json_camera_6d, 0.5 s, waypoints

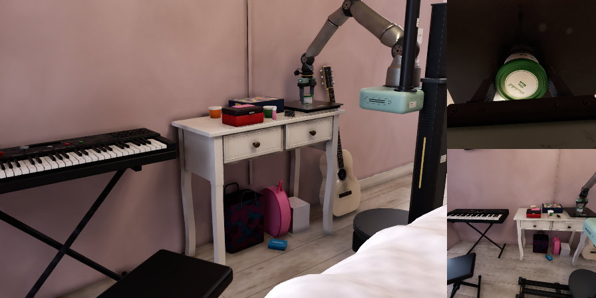R 481 -291 2279, 3 97 26, 79 -18 59, 71. Base. Camera 1132, -3 -97 -26
{"arm": {"position": [0.481, -0.291, 2.279], "rotation": [-0.613, -0.187, 0.767, 0.789, -0.180, 0.587], "gripper": 0.071}, "base": [0.000, 0.000, 0.000]}

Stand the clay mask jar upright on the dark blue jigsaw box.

{"arm": {"position": [0.470, -0.319, 2.268], "rotation": [-0.627, -0.182, 0.757, 0.778, -0.184, 0.600], "gripper": 0.061}, "base": [0.000, 0.000, 0.000]}
